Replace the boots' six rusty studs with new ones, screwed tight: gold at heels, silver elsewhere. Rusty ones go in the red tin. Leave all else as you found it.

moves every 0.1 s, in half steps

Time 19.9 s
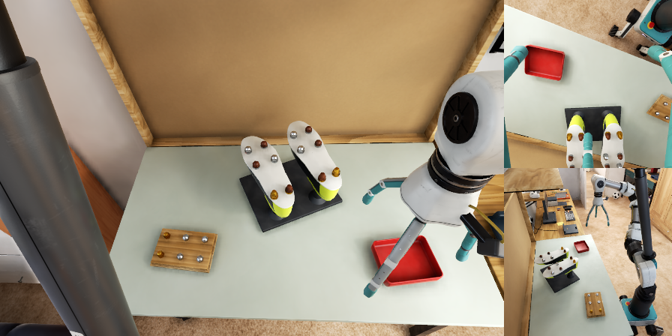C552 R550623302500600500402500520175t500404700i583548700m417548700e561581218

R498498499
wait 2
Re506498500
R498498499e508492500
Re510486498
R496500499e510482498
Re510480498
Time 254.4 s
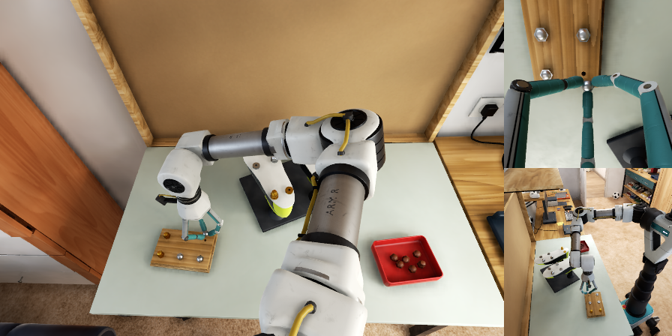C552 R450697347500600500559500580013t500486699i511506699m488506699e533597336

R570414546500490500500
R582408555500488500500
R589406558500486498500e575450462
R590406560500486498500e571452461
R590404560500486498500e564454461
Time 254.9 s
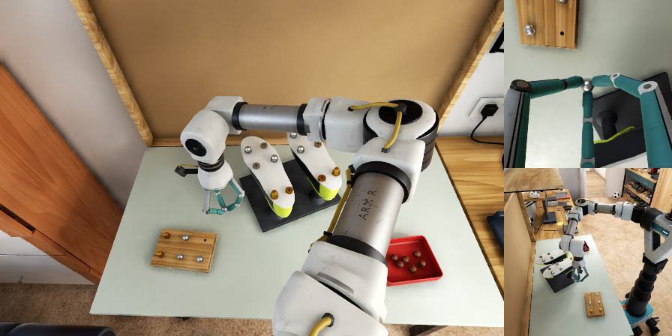C552 R466680358500600500552500585013t500486699i511506699m488506699e547587330

R590406560500486500500
R590404560500486500500
R591408557500486500500
R591412559500486498500
R594424563500486498500
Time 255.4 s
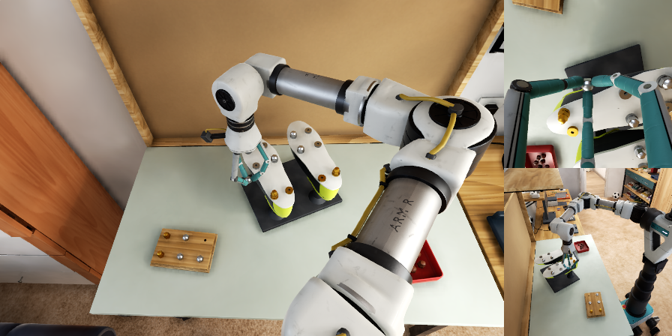C552 R484662370499600500544501590013t500486699i511506699m488506699e558581322

R599440565501486498500
R607464570502486500500
R611486573502486500500e527498477
R616500576500486500500
R617508578500486498500
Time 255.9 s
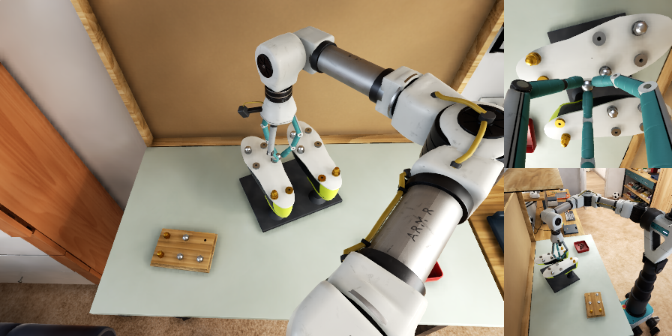C552 R506657385499600500535501594013t500486699i511506699m488506699e563579317

R617510578501486498500
R617512578501486498500
R614510574502488500500
R606508568502488500500
R584506555502490500500
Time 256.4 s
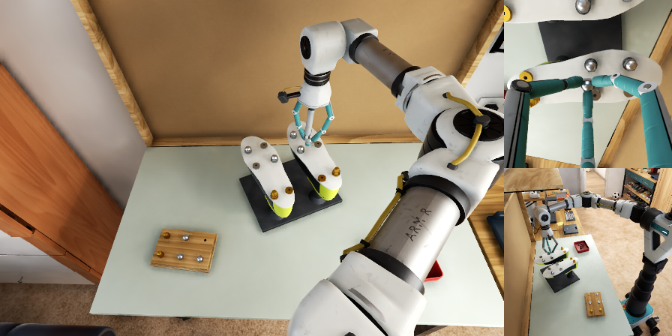C552 R528660400499600499527501596013t500486699i511506699m488506699e563581317

R561504538501492498500
R535502522
hold
hold
R500496498502500500500
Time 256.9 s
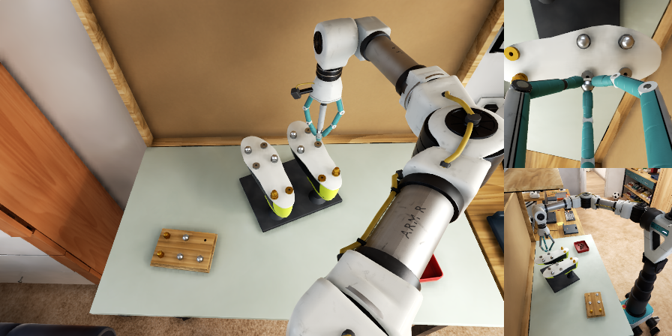C552 R535660404500600500524500597013t500486699i511506699m488506699e562582319

hold
hold
R499506496t500507498i489494496m511495496
R499518496t500509497i486493495m514494495
R499528496i486492494
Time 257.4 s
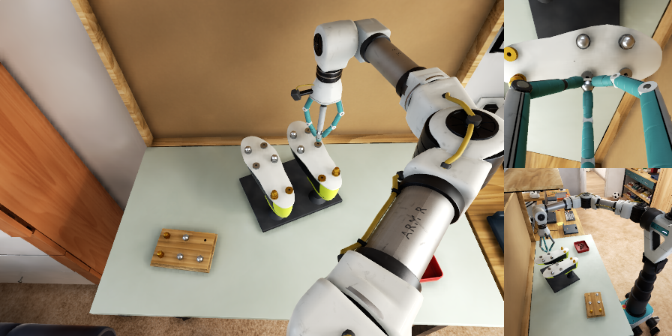C552 R535662404500600500524500597013t500487698i511506699m489506699e562582318

R499530496t500509497m514493495
R497526497
R497518497500506500500
R497508497500542500500e495504505
R499502496500586500500e497498503
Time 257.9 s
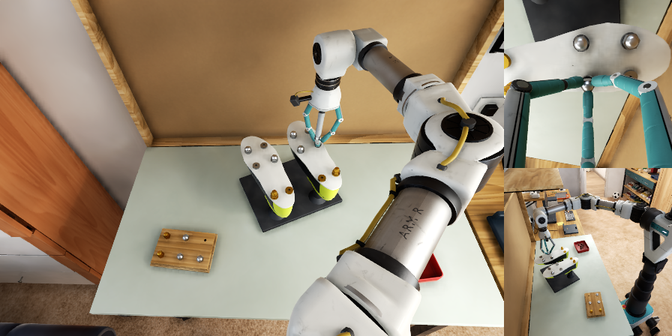C552 R535667404500600500534500594013t500487698i511505699m489507699e562584319

R499498496500620500500
R497498497500636500500
R498498499500642500500i485494495m513492495
R498498499500644500500
R498498499500644500500
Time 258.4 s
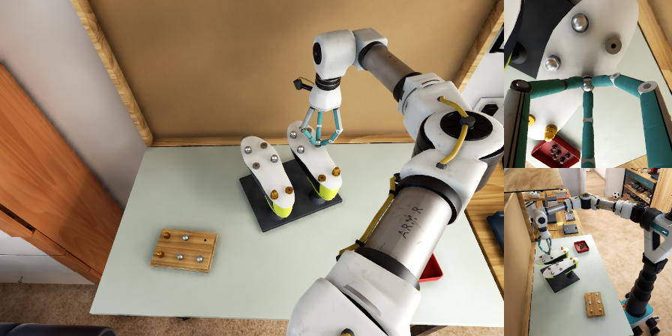C552 R535667404500600500595500531013t500487698i511506699m489507699e562584319

R497498497500644500500e498498500
R497498497502644500500
R497498497502644500500
R498498499500644500500
R500498498500646500500
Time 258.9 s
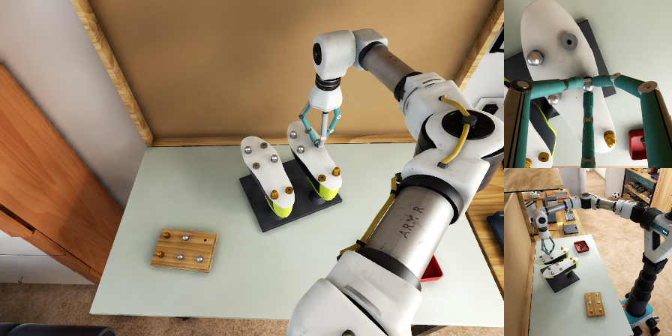C552 R535667404500600500579500439013t500487698i511506699m489507699e562583319

R498500499500646500500
R498498499500646500500
R500498498500644500500e497498503
R500498498500644500500
R498498499500644500500i485494494m513491494
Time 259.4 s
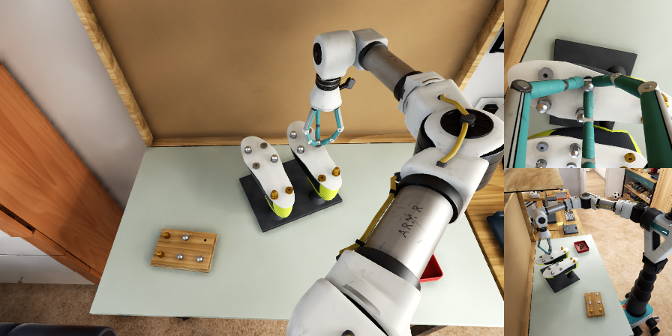C552 R535667404500600500494500400013t500487698i511506699m489507699e562583319

R497498497500644500500
R498500499500644500500
R498498499500644500500
R498498499500646500500e495498505
R500498498500646500500
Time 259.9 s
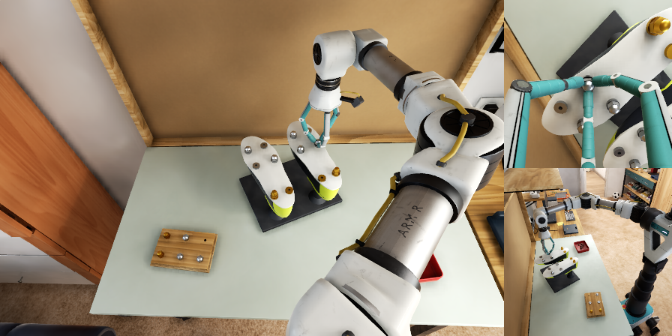C552 R535667404500600500414500449013t500487698i511506699m489507699e562582319

R500498498500646500500
R500498498500644500500
R500500498500644500500
R498500499500644500500i484494494m512491495
R497498497500644500500e498498500
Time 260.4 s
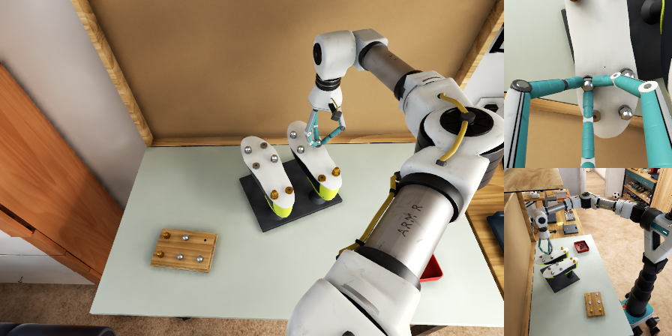C552 R535667404500600500409500542013t500487698i511506699m489506699e561582319

R497498497500638500500
R500498498500602500500
R500498498500560500500
hold
hold
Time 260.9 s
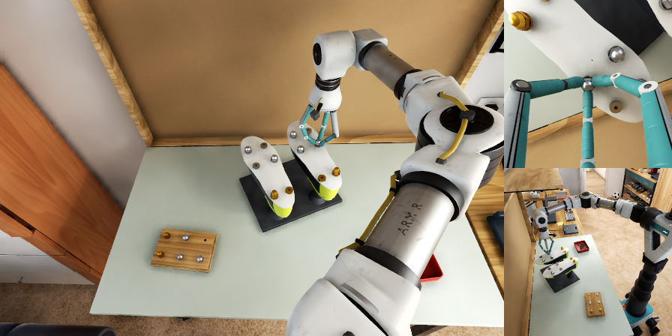C552 R535667404500600500444500583013t500487698i511506699m489506699e561581319

hold
hold
R499498496500496500500t500507498i488496496m509494497
R499498496500490500500t500502499i496499499m503498499
R500498498500478500500t500499500i501500500m499500500
R498500499500460500500t500499500i501500500m499501500
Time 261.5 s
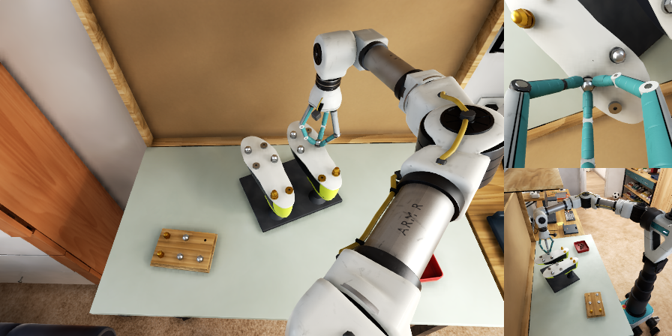C552 R535667404500600500439500580015t500486698i512507699m488506699e561581319

R498500499500426500500t500498500i502501500m499501500
R497498497500392500500t500498500m498501500
R497498497500366500500t500497500i502501500m498501500
R499496496502354500500e500502500
R499496496502350500500t500499500
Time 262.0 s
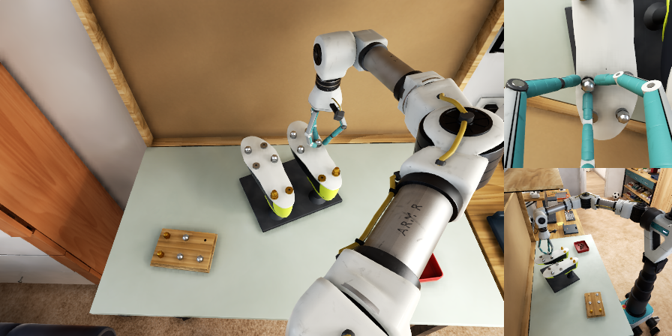C552 R535667404500600500401500516021t500482699i515508699m485508699e561582319

R499496496502348500500i501501500m498501500
R497496497500348500500i501501500
R498498499500348500500t500499501i501501500m498501500
R498496499500348500500m499501500
R497498497502348500500i501500500
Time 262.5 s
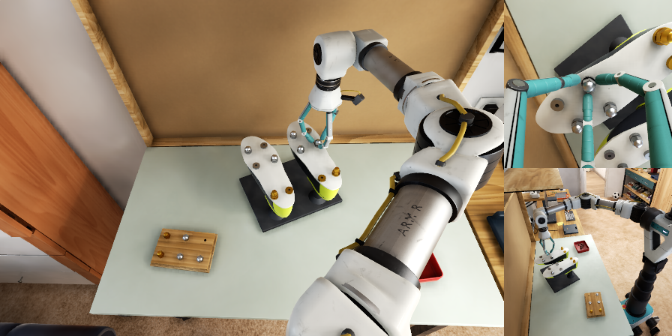C552 R535667404500600500435499424025t500481699i516509699m483509700e561583319

R497496497502348500500e499504502
R499498496502348500500
R499496496500348500500
R497496497500348500500
R499496496500348500500
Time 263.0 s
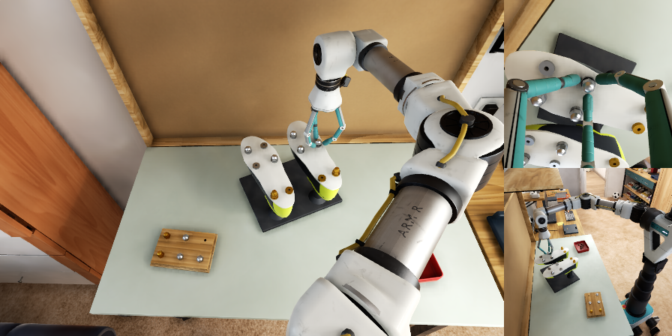C552 R534667404500600500531500405025t500481700i517509699m483509700e562583319

R499498496502348500500e499500502
R499498496502348500500
R498498499502348500500
R497496497500348500500
R498498499500348500500
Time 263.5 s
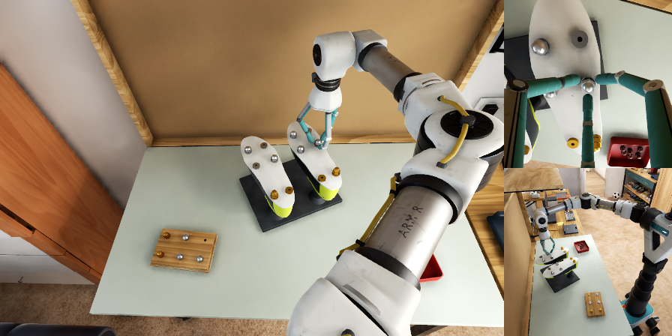C552 R534667404500600500597500478025t500481700i517509699m483509700e562583319

R499498496500348500500
R499498496500348500500
R499496496500348500500
R498496499500352500500t500503500i497499500m503499500
R498496499500376500500t500505500i496498500m505498500e496498501
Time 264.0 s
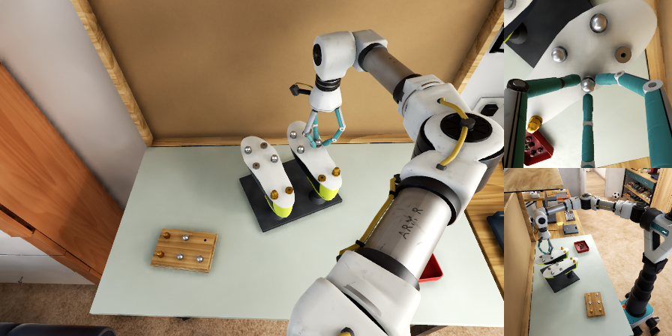C552 R535667404500600500571500571022t500482700i515509699m484509700e562584319

R498496499500408500500t500505500i496498500
R497496497502442500500t500505500i496498500m504497500
R499496496502468500500t500501500i496498500m504497500
R499496496500490500500i496498500m501500500
R500498498500514500500t500504499i498498499m504498499
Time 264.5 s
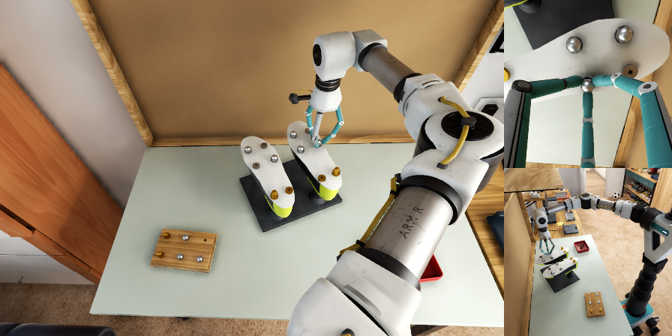C552 R535667404500600500544500590016t500485700i512507700m488507700e562584319

R497498497500556500500t500509497i492495496m508496496
R499498496500596500500t500510497i490494496m511494496
R499496496500628500500i490495496
R500496498500642500500m509493496
R498496499500646500500
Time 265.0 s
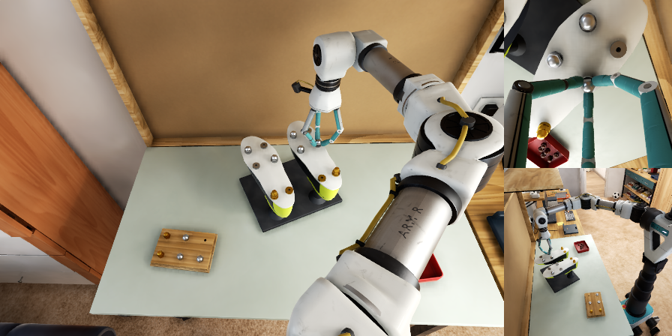C552 R535668404500600500591500542013t500487699i511506699m489507699e562584319

R498496499500648500500
R498496499500648500500e496496501
R497496497500648500500
R497496497500648500500
R499496496500650500500
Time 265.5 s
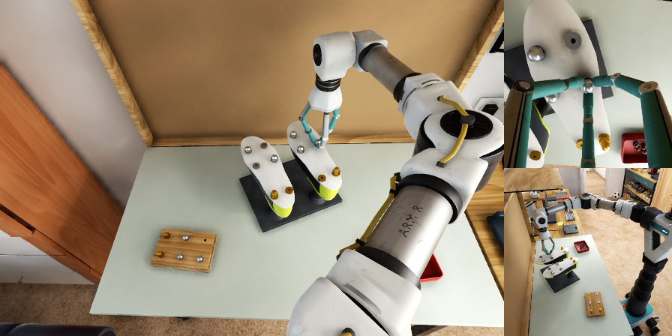C552 R534668404500600500584500446013t500487699i511507699m489507699e562583319

R499496496500650500500
R499496496500650498500
R497496497500648498500
R497496497500648500500i489495496m510492496e496500507
R498496499500648500500
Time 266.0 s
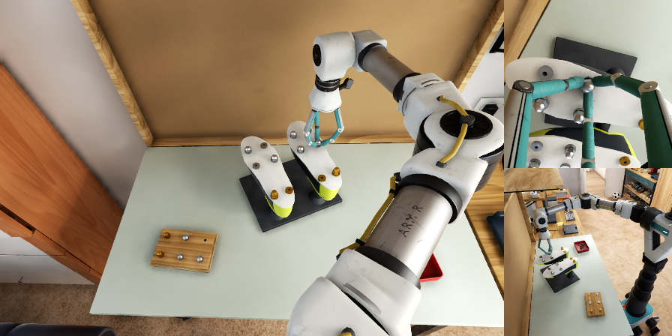C552 R535668404500600500500500400013t500487699i511507699m489507699e562583319

R498496499500648500500m509492496
R498496499500650500500
R497496497500650500500
R497496497500650500500t500509497i488494496m510492496e497498503
R497498497500648500500t500510497i487493495m512491495
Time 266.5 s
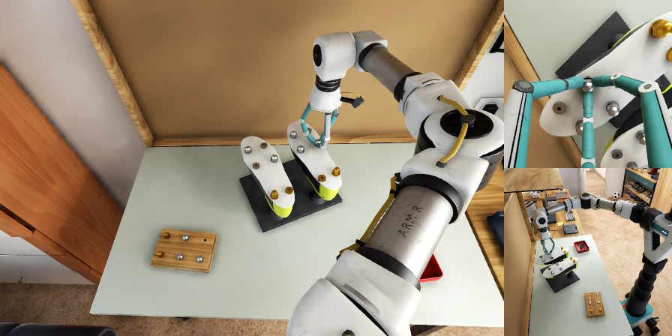C552 R535668404500600500416500446013t500487699i511507699m489507699e562583319

R498496499500648500500t500509497i488494496m510492496
R498498499500648500500t500508497i490495496m509493496
R498498499500650500500
R498498499500650500500i489495496e495498505
R498496499500650500500t500509497i488494495m509492496
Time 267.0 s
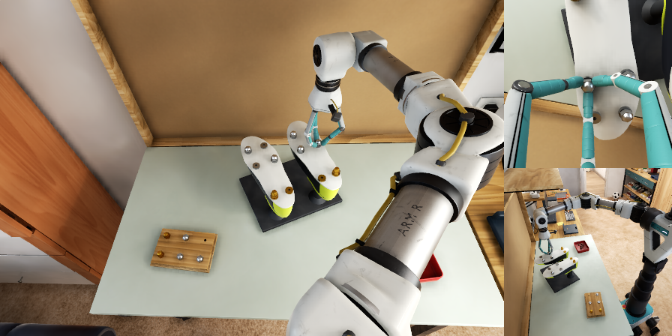C552 R535668404500600500409500542013t500487699i511506699m489507699e561582319

R498496499500642500500t500510497i486494495m511491496
R498496499500604500500t500512496i485493494m512491495
R500496498500560500500
hold
hold
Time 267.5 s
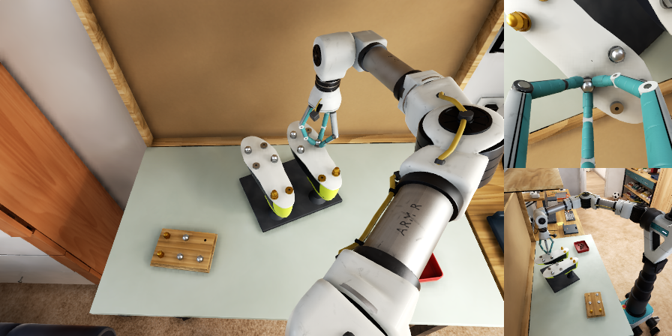C552 R534668404500600500445500584013t500487699i511506699m489506699e561581319

hold
hold
R499496496500496500500t500509497i489495496m509493496
R499496496500490500500t500503499i496498499m503498499
R499496496500476500500t500499500i501500500m499500500
R500496498500460500500t500499500i501501500m499501500
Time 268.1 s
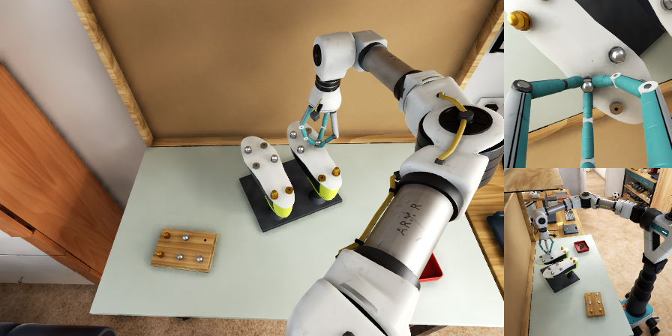C552 R534668404500600500442500582015t500486699i512507699m488507700e561581319

R500498498500424500500t500498500i502501500m499501500
R497498497502390500500t500498500i502501500m498501500
R497498497502364500500t500496500i503501500m497502500
R497496497502354500500e497502505
R499498496500350500500
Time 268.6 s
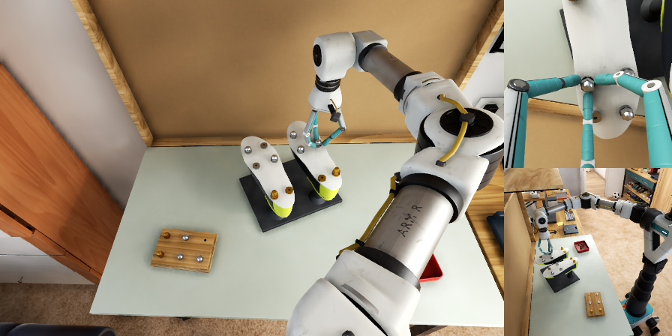C552 R534668404500600500403500526023t500481699i515509700m485509700e562582319

R499498496500348498500m499501500
R499498496500346498500
R499496496500346500500i501501500
R498496499500346500500
R498496499500348500500
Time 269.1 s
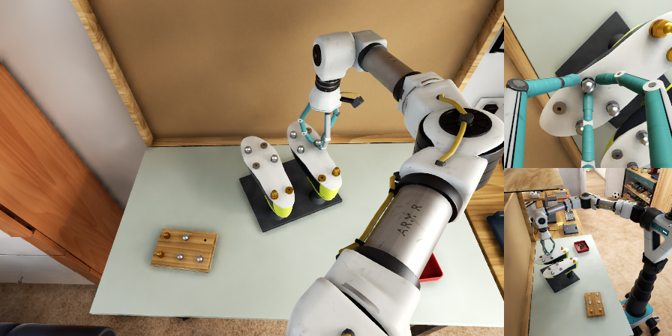C552 R535668404500600500428500430025t500481699i517509700m484509700e561583319

R497498497500348500500e497504503
R497496497500348500500
R497496497500346500500
R497496497500346500500
R499496496500346500500
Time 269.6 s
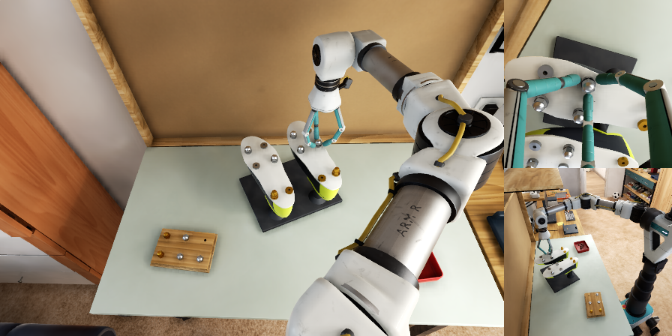C552 R534668404500600499523499403025t500481699i517510700m484509700e561583319

R499496496500346502500
R499496496500348502500e499502502
R499498496500348500500
R500496498502348500500
R497496497502346500500
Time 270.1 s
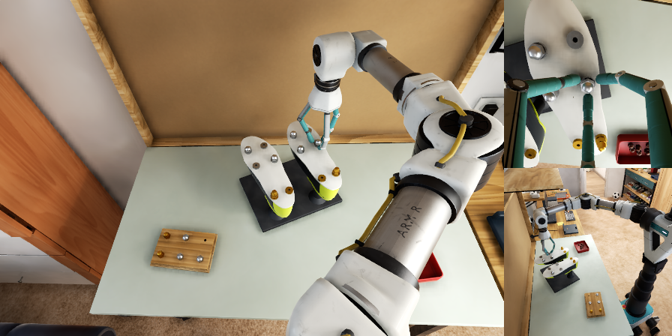C552 R535668404500600500595500469025t500481699i517510700m484509700e561583319

R500496498500346500500
R499498496500346500500
R499498496500346500500
R497496497500352500500t500503500i497499500m503498500e498502500
R498496499500378500500t500505500i495497500m504497500
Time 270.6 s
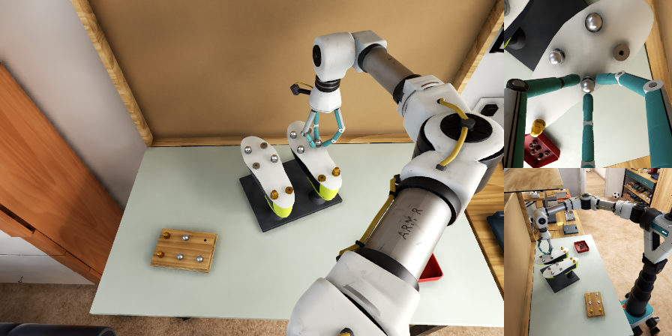C552 R535668404500600500575500566024t500481699i516510700m484509700e562584319

R498496499500410500500t500505500m504497500
R498498499500442500500t500505500i496497500m505497500
R499498496500468500500t500501500i495497500m501500500
R499498496500490500500
R499498496500514500500t500504498i496498498m505498498
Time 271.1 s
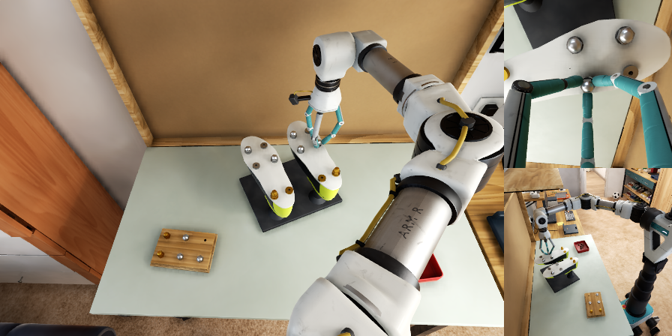C552 R534668404500600500542500591016t500485700i511507700m487507700e562584319

R499498496500556500500t500509497i491495496m511494496
R499498496500596500500t500509497i490494496m512493496
R500496498500628500500i490494496
R498496499500642500500m509493496
R498496499500646500500i489495496e495498505
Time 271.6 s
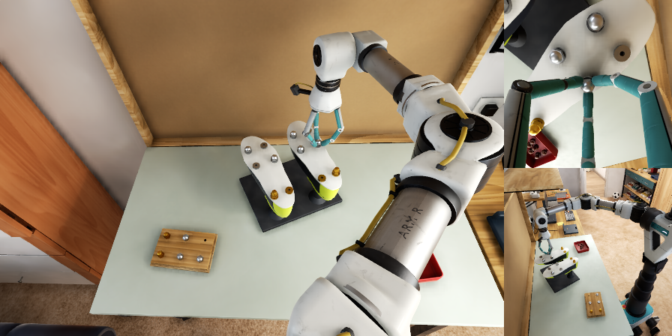C552 R535668404500600500585500552013t500487699i511506700m489507700e562584319

R497496497500648500500
R497496497500648500500
R497496497500650500500
R497496497500650500500
R497496497500650500500
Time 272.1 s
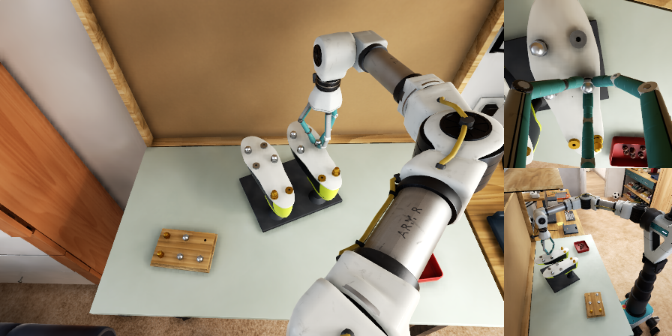C552 R535668404500600500590500456013t500487699i511506699m488507700e562584319

R497496497500650500500e497496503
R497496497500650498500
R498496499500650498500
R498498499500648500500
R498496499500648500500t500509497i488494495m511491495
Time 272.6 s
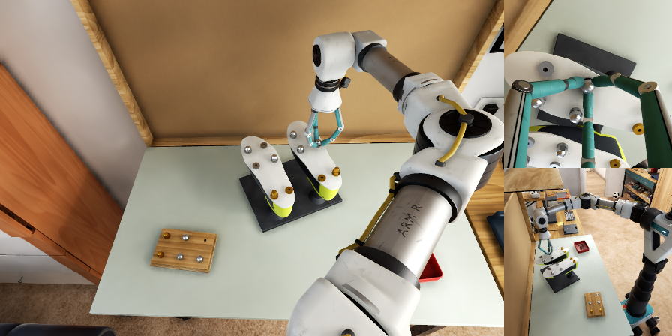C552 R535668404500600500511500401013t500487699i511507700m489507699e561583319

R497496497500650500500t500508498m510491496
R498496499500650500500t500509497i487493495m511490495
R498496499500650500500t500507498i489494496m509492496e495496505
R498496499500650500500t500508497i488493495m511491495
R498496499500650500500t500509497i486493494m512490495
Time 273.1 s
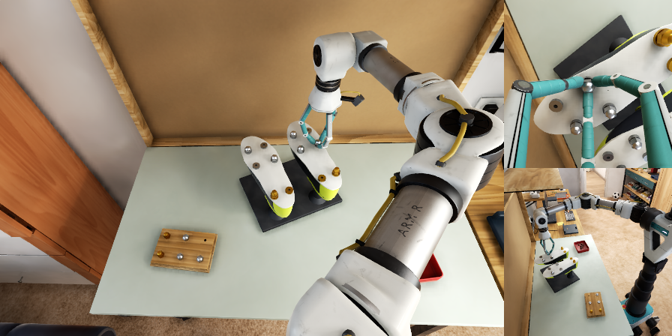C552 R535668404500600500422499437013t500487699i511506699m489506699e561582319

R498496499500650500500t500511497i485492494m513489495
R500496498500648500500
R500498498500648500500
R500498498500650498500
R500498498500650498500
